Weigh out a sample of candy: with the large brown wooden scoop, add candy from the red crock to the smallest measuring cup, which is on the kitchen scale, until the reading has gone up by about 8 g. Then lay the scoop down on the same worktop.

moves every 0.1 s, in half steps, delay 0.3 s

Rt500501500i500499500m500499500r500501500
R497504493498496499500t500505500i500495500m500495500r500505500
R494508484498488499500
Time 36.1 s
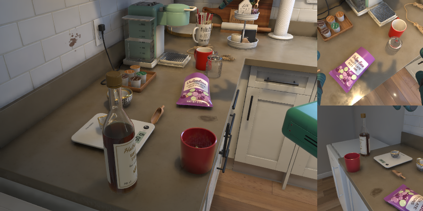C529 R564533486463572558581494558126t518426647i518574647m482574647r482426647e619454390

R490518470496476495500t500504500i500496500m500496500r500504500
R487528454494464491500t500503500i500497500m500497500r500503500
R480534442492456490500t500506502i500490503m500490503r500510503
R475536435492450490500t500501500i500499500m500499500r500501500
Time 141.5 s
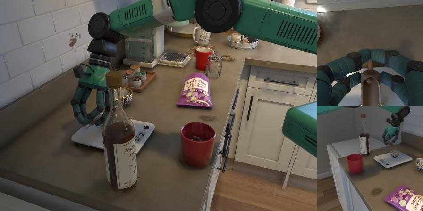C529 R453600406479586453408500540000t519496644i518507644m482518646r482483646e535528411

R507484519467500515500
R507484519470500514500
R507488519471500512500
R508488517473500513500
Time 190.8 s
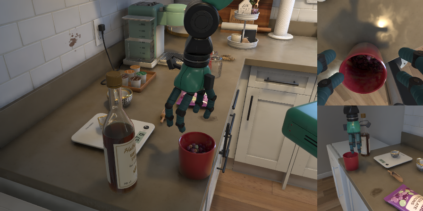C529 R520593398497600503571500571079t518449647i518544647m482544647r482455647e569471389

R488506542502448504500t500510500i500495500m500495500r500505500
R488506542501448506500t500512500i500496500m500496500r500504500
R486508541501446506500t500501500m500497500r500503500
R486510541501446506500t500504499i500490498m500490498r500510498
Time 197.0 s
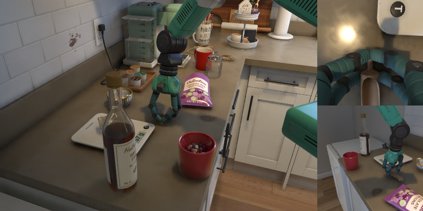C529 R504622444490598482404496529000t518495644i518506644m482518646r482481646e553505428

R500474500
R500452500t500504498i500493497m500489496r500512496
R502436497t500498501i500501501m500497499r500504499
R504426486497498501500t500497501
R507428471496496500500i500501500m500496499
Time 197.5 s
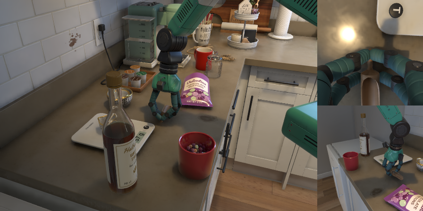C529 R504620444490598482404496529000t518495644i518506644m482518646r482481646e554503427

R512434451493494500500t500501499i500498499m500493498r500507498
R518440431490494501500t500506497i500492496m500486496r500513496
R522444417487494501500t500509496i500488494m500483494r500517494
R523452412486492503500
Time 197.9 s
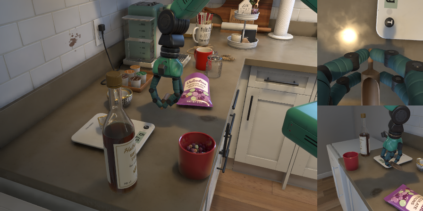C529 R505605441490597480404496528000t518492645i518507645m482519646r482481646e558493423

R523458412485492502500t500501500i500498499m500494498r500507498
R524462411486490500500t500498501i500502501m500497499r500504499
R524466406486490500500t500498501
R524472406483492501500
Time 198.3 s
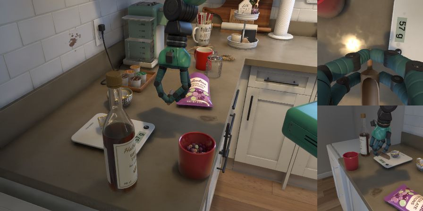C529 R510593424489595472403496523000t518495644i518506644m482518646r482481646e564482415

R525478405483492501500t500503498i500494497m500490496r500510496
R525484405484490499500t500508496i500488494m500484494r500516494
R525492402484490499500t500508496m500483494r500517494
R523498404484490499500t500504498i500493497m500488496r500512496
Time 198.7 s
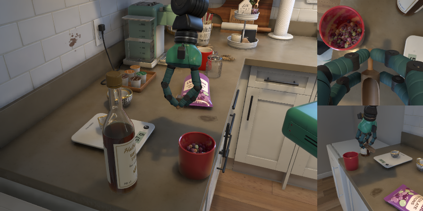C529 R515586404491592461402498517000t518492645i518508645m482519646r482481646e569475406

R522502410486492500500t500498501i500501501m500497499r500504499
R521504423487494501500i500502501
R515506443490494501500t500498501m500496499
R508504465494496498500t500501499i500498499m500493498r500507498
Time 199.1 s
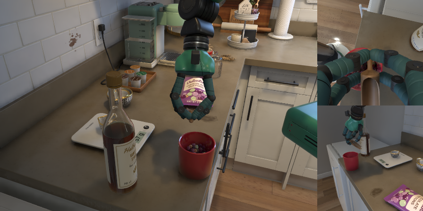C529 R520584383494587451401499511000t518494644i518506644m482518646r482481646e571472399

R502502485t500506498i500491496m500486496r500513496
R502500497t500509496i500488494m500483494r500516494
Rr500516494
Rt500499500i500499499m500494498r500507498
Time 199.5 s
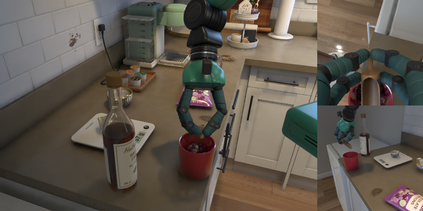C529 R524584371496583445400500507000t518492645i518508645m482519646r482481646e570471394

R500500500t500497501i500502501m500497499r500504499
hold
hold
Rt500504499i500495498m500490497r500510497
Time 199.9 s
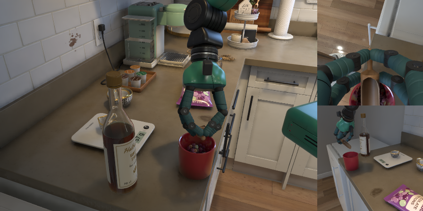C529 R524584370496583445400500506000t518494644i518506644m482518646r482481646e570471394

Rt500508496i500489494m500484494r500516494
Rt500509496i500488494m500483494
Rt500505498i500492497m500487496r500513496
Rt500498501i500502501m500497499r500504499
Rt500497501
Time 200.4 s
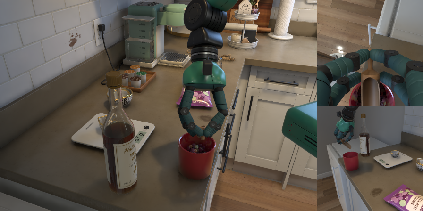C529 R524584370497583445400500507000t518494645i518506644m482518646r482481646e570471394

Rm500496499
Rt500500499i500499500
Rt500505498i500493497m500488496r500511496
Rt500509496i500488494m500483493r500516494
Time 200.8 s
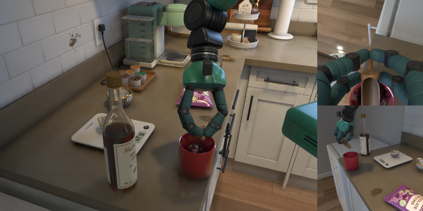C529 R524584370497583445400500507000t518493645i518507645m482519646r482481646e570471394

hold
Rt500502499i500496498m500490497r500510497
Rt500498501i500502501m500497499r500504499
Rt500497501
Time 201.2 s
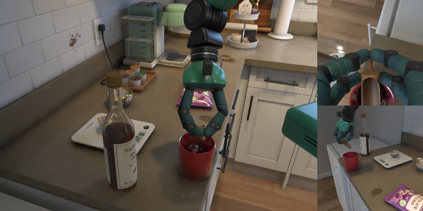C529 R524584370497583445400500507000t518494644i518506644m482518646r482481646e570471394

hold
Rt500502499i500497498m500491497r500508497
Rt500507497i500490496m500485495r500514495
Rt500509496i500489495m500483494r500516494
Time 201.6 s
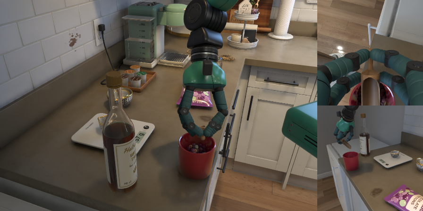C529 R524584370497583445400500507000t518492645i518508645m482519646r482481646e570471394

Rt500507498m500485495r500515495
Rt500499501i500501501m500496499r500505499
hold
R500500500497500501500t500503498i500494497m500489496r500511496
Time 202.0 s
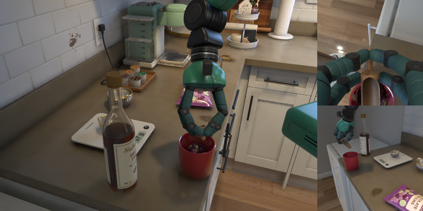C529 R524584370497583445400500507000t518494644i518506644m482518646r482481646e570471394

R500502504489500502500t500508496i500488494m500484494r500516494
R499504509480500502500
R500506514467500503500m500484494
R499506516457498504500
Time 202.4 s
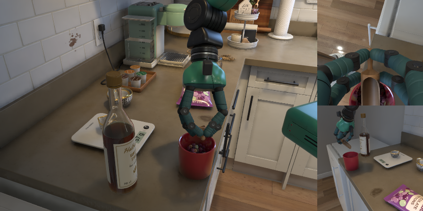C529 R524584370496583444400500506000t518493645i518507645m482519646r482481646e570471394

R498506518454498506500
R498510518452500505500
R500514519455500504500i500490495
R500522519457500504500
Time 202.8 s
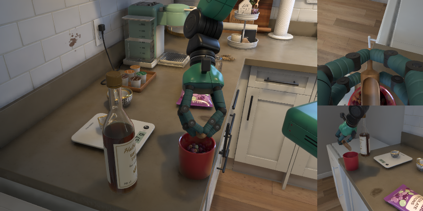C529 R524585372495569427400499506000t518494645i518506644m482518646r482481646e564478403

R500534522460500503500
R502546523463500502500
R503550518473500502500
R501546513485500502500
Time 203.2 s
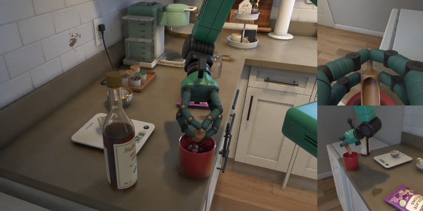C529 R524587375494541409400498506000t518494645i518506644m482518646r482481646e555493418

R501536506497500501500
R501526503510500499500
R499514502523500498500
R500508500533500497500
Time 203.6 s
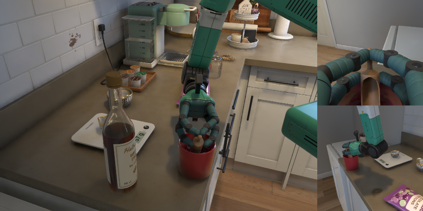C529 R524596379493521402400498506000t518494645i518506644m482518646r482481646e549511428

R501508498538500496500
R499508497538500496500t500503499i500495498m500490497r500511497
R499508497531500496500t500502499i500497498m500492497r500508497
R498506499523500498500t500506498i500491496m500486495r500515495
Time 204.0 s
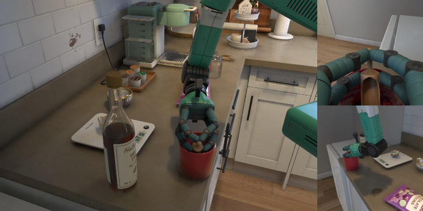C529 R524600380494534406400498506000t518494645i518506644m482518646r482482646e550507426

R499508502513500499500t500507497i500489495m500485494r500516494
R499508502506500499500
R499504502
R499500502503500499500
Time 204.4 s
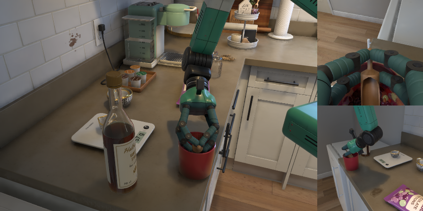C529 R524601380494554416400498506000t518494645i518506644m482518646r482481646e553497419

R499504502
R499506502
R501502503
R500500504501500498500
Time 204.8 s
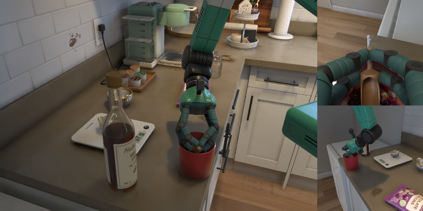C529 R524602380494557418400498505000t518494645i518506644m482517646r482482646e553496418

R500504504
R500506504
R500504504503502499500
R500502504
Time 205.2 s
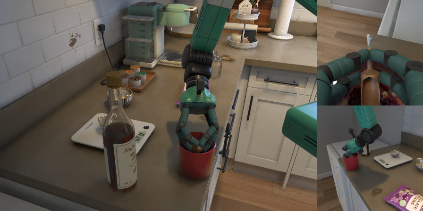C529 R524602380495557418400498505000t518494645i518506644m482518646r482482646e553496418

R501504506
R501506506
R500506507502500501500
R500504507
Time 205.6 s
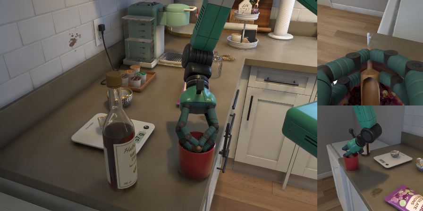C529 R524602381494558419400499506000t518494645i518506644m482517646r482482646e553495418

Rm500485494
hold
hold
hold
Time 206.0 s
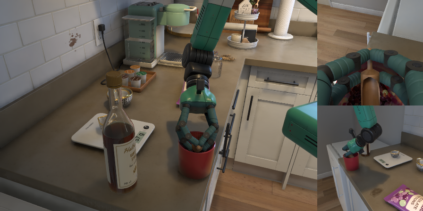C529 R524602381494559419400498506000t518494645i518506644m482517646r482482646e554495418

hold
hold
hold
hold
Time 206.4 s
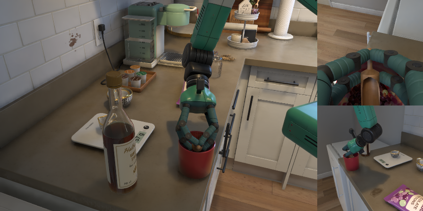C529 R524602382494559419400498506000t518494645i518506644m482517646r482482646e554495418

hold
hold
hold
hold
